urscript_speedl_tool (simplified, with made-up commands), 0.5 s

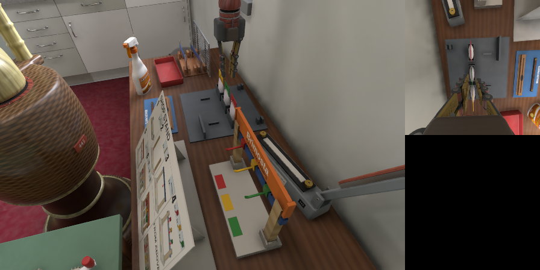R 71 417 735, 0 100 -1, -98 0 -20, 19. Base. Camera 1253, -4 71 70, 100 5 0

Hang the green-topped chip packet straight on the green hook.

speedl(in_tool([-0.017, -0.001, 0.015, 0.00, 0.00, 0.00]), a=5)
rq_move(218)
set_base([0.000, 0.000, 0.000])
